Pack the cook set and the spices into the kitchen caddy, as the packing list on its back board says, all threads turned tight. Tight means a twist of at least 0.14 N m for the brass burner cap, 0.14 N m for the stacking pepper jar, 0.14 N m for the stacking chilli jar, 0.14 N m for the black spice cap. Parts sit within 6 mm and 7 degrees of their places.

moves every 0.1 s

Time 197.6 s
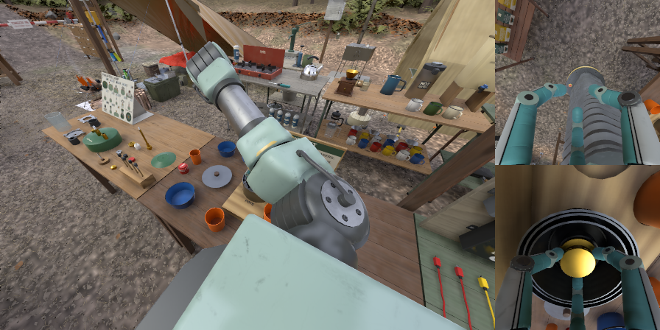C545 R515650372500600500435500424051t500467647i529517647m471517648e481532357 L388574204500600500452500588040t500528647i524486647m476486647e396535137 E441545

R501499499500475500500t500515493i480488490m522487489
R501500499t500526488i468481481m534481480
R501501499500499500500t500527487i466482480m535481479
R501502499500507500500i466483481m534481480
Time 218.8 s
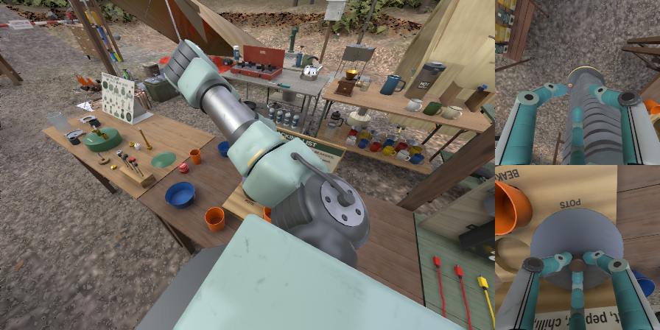C545 R515640372501600500468500595020t500482646i515509647m485509646e472530351 L388574204500600500452500588040t500528647i524486647m476486647e396535137 E441545

hold
hold
Rt500506498i492495497m507497498
Rt500499500i499500500m501500500
Rt500498500i501501500m499501500
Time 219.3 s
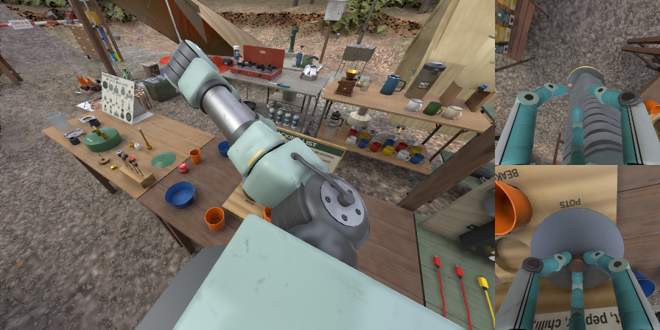C545 R515640372500600500468500595022t500480646i516510647m484509646e472530351 L388574204500600500452500588040t500528647i524486647m476486647e396535137 E441545

Rt500497500i502501500m498501500
Rt500497500i503502500m497502500
Rt500495500i506503500m495503500
Ri507504499
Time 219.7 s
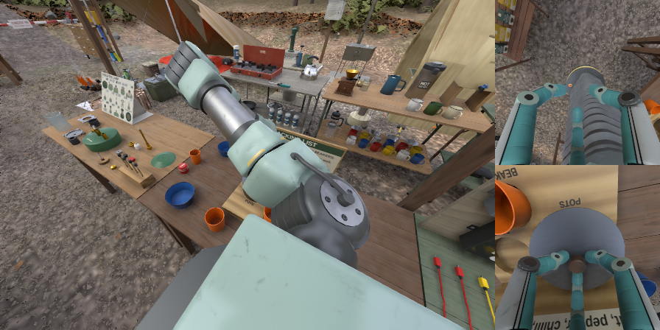C545 R515641372501600500468500595029t500476647i519511647m481511646e472530351 L388574204500600500452500588040t500528647i524486647m476486647e396535137 E441545

Rt500498500
Ri502501500
hold
Ri499499500
hold
R501494499
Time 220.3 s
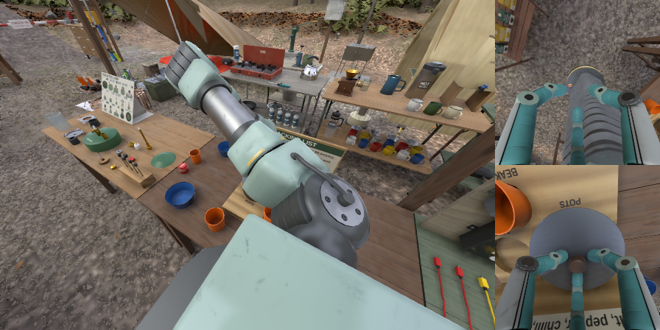C545 R515641372501600500468500595036t500474647i523513646m478513646e472531351 L388574204500600500452500588040t500528647i524486647m476486647e396535137 E441545

R501486499
R501475499500498501500
R501463499500496501500
R499452497500490500500t500498500i501501500m498501500e501459481
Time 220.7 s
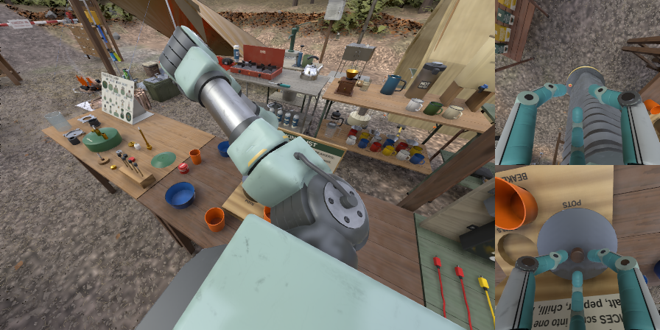C545 R515634372500600500466500594035t500474647i523513646m478513646e473525349 L388574204500600500452500588040t500528647i524486647m476486647e396535137 E441545

R495444495500481500500e499451472
R490440492500473500500t500491500i507504500m492505500e500447465
R485440489500467500500e500447459
R481441486500464500500t500493500i506504500m494504500
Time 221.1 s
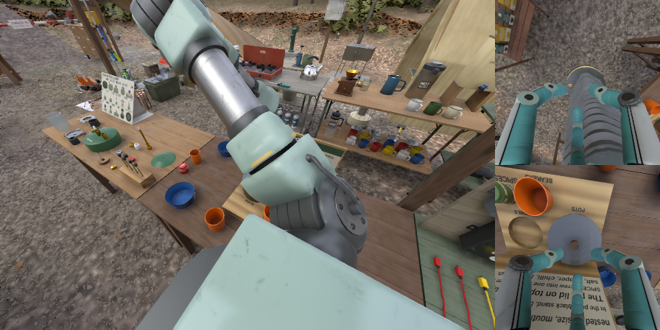C545 R512615370500600500442500581049t500467647i528516646m472516646e473507338 L388574204500600500452500588040t500528647i524486647m476486647e396535137 E441545

R478444485500462500500t500492500i508505500m492505500
R475447483500462500500t500493500
R473450481500463500500t500490500i510505500m491505500
R472455480500468500500i507504500e500470448
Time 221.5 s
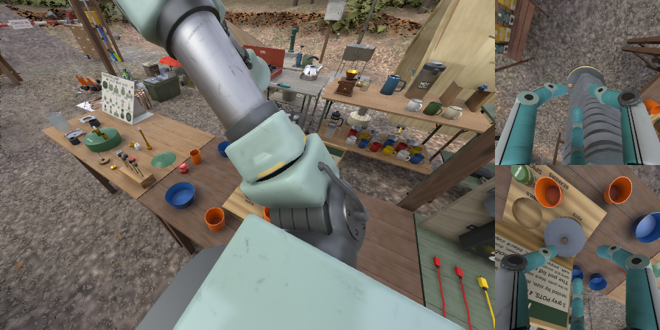C545 R502594364500600501410500543071t500456647i538522646m462522646e473492320 L388575204500600500452500588040t500528647i524486647m476486647e396535137 E441545

R473461481500473500500
R476470483500480500500
R480480487499487500500
R486489491499492501500
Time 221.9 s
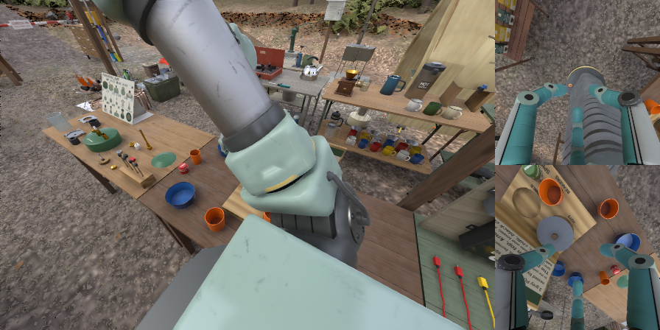C545 R493584358500600500402500521077t500453647i541523646m460523646e473485306 L388575204500600500452500588040t500528647i524486647m476486647e396535137 E441545

R493495496
hold
R501499500500500500500
hold
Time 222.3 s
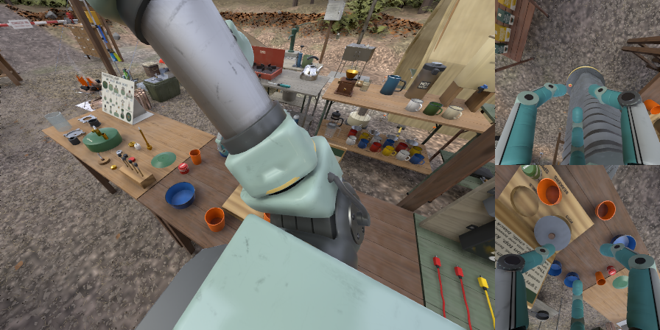C545 R492584357499600500402499519077t500453647i541523646m460523646e472484303 L388574204500600500452500588040t500528647i524486647m476486647e396535137 E441545

hold
hold
B500502494
B499507484
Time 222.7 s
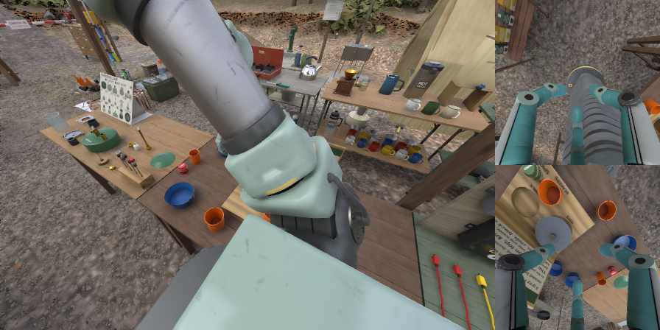C545 R492584357500600500402500519077t500453647i541524646m460523646e472484303 L388574204500600500452500588040t500528647i524486647m476486647e397535136 E441545

B498512472
B497516461
B496520451
B496524443
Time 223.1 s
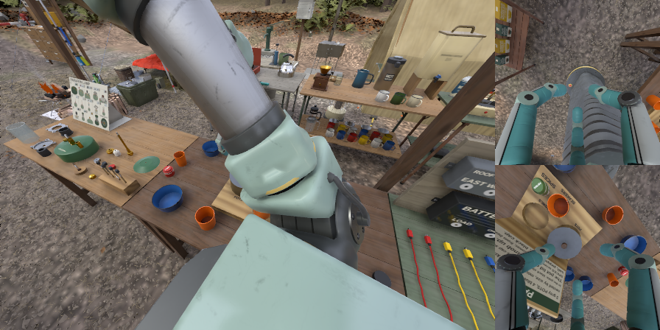C545 R492584357500600500402500519077t500453647i541524646m460523646e471484304 L388574204500600500452500588040t500528647i524486647m476486647e399535135 E441545

B496527435
B496529429
B496531425
B496532422
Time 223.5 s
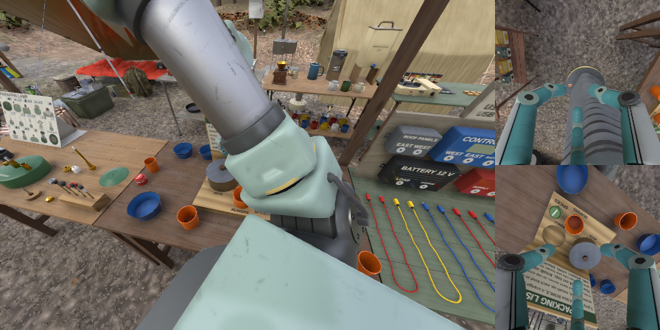C545 R492584357500600500402500519077t500453647i541524646m460523646e470484304 L388574204500600500452500588040t500528647i524486647m476486647e399535136 E441545

B496532421
B496531423
B496530426
B496529430
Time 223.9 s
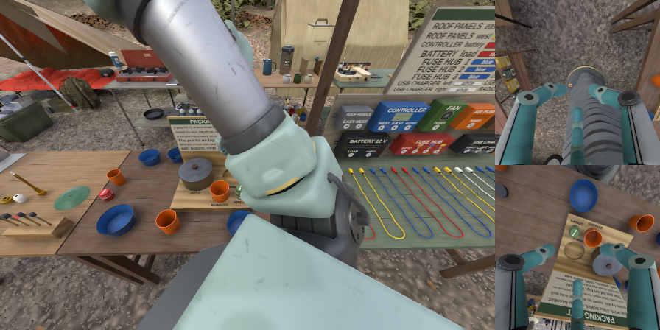C545 R492584357500600500402500519077t500453647i541524646m460523646e470484304 L388575204500600500452500588040t500528647i524486647m476486647e399535136 E441545

B496526436
B496523444
B497519453
B497515463
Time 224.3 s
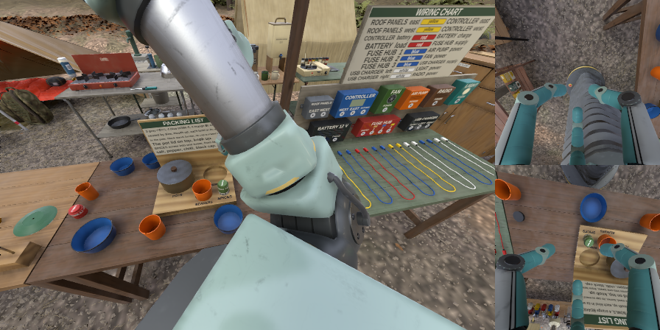C545 R492584357500600500402500519077t500453647i541524646m460523646e472484304 L388575204500600500452500588040t500528647i524486647m476486647e396535138 E441545

B498510474
B499506486
B501502493
B503500491
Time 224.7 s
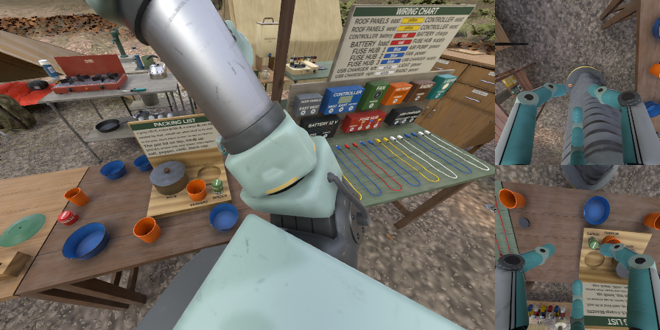C545 R492584358500600500402500519077t500453647i541524646m460523646e472484304 L388575204500600500452500588040t500528647i524486647m476486647e396535138 E441545

B506499480
B509498468
B512498457
B515498448
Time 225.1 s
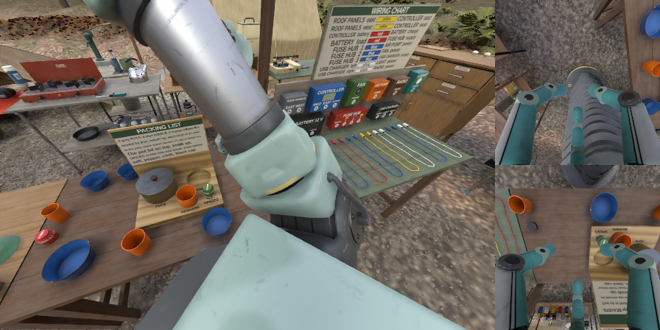C545 R492584358500600500402500519077t500453647i541524646m460523646e472485304 L388574204500600500452500588040t500528647i524486647m476486647e396535138 E441545

B518497440
B520496433
B521496427
B522496423
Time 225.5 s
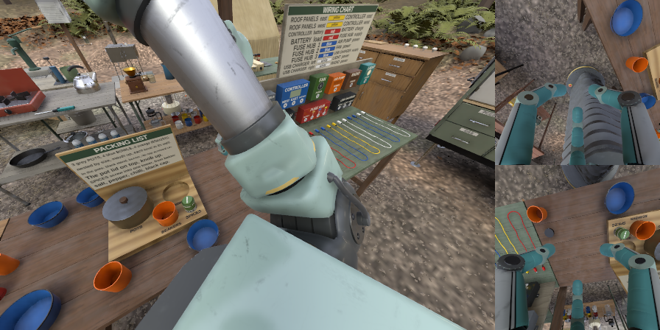C545 R492584357500600500402500519077t500453647i541524646m460523646e472484304 L388575204500600500452500588040t500528647i524486647m476486647e396535138 E441545

B522496422
B522495422
B522495424
B521496427
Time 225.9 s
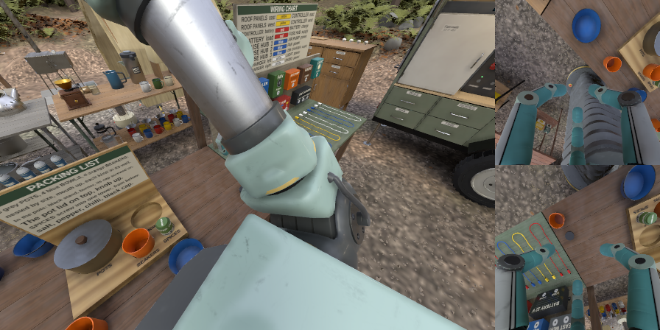C545 R492584357500600500402500519077t500453647i541524646m460523646e473484304 L388575204500600500452500588040t500528647i524486647m476486647e396535137 E441545

B519497432
B518497438
B516497447
B513498456
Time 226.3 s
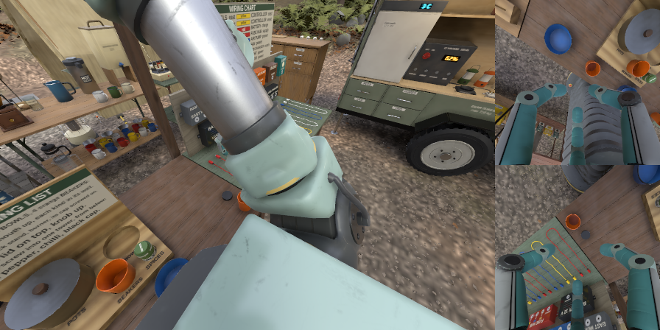C545 R492584357500600500402500519077t500453647i541524646m460523646e473484303 L388575204500600500452500588040t500528647i524486647m476486647e397535137 E441545

B509499467
B506499478
B503499489
hold
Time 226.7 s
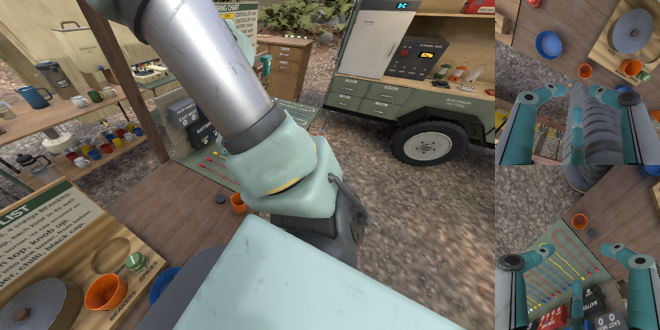C545 R492584357500600500402500519077t500453647i541524646m460523646e473484303 L388574204500600500452500588040t500528647i524486647m476486647e397535136 E441545

hold
hold
hold
hold
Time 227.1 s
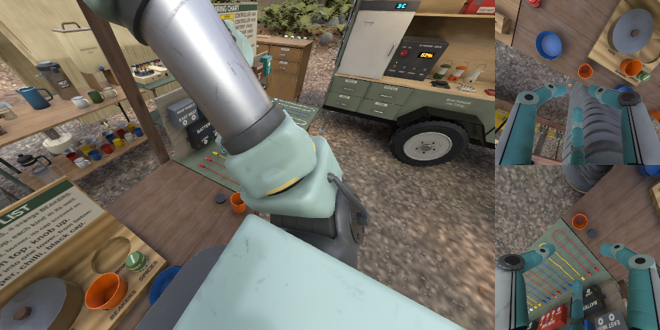C545 R492584357500600500402500519077t500453647i541524646m460523646e472484304 L388574204500600500452500588040t500528647i524486647m476486647e396535137 E441545

hold
hold
hold
E503500
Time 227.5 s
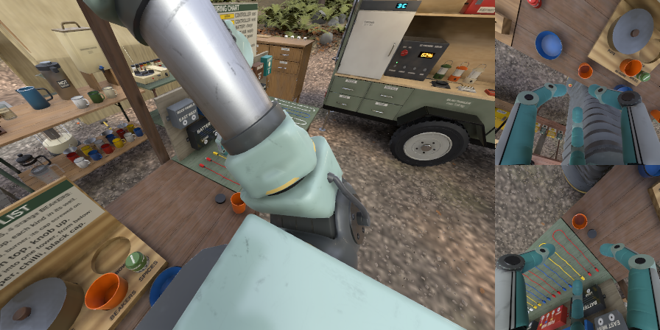C545 R492584357500600500402500519077t500453647i541524646m460523646e472484303 L388575204500600500452500588040t500528647i524486647m476486647e396535137 E441545

E519500
E547500
E581500
E612500
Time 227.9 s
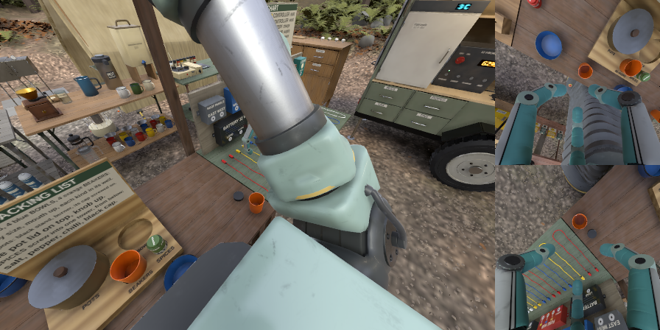C545 R519584356500600500408500540077t500453647i541524646m460523646e488484308 L384574229500600500472500596040t500528647i524486647m476486647e378535162 E454545

E635500
E648500
E650500
E641500
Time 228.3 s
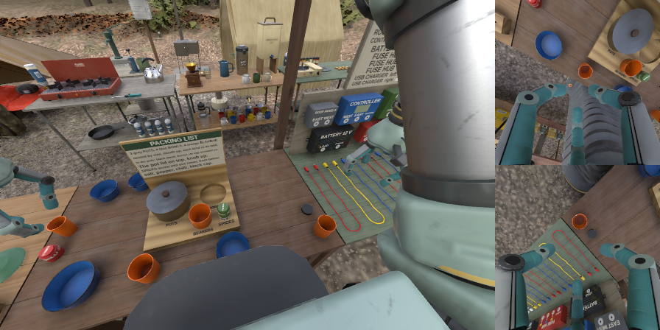C545 R581584328500600500443500582077t500453647i541524646m460523646e529484303 L400574290500600500526500597040t500528647i524486647m476486647e359535236 E485545

E621500
E592500
E556500
hold
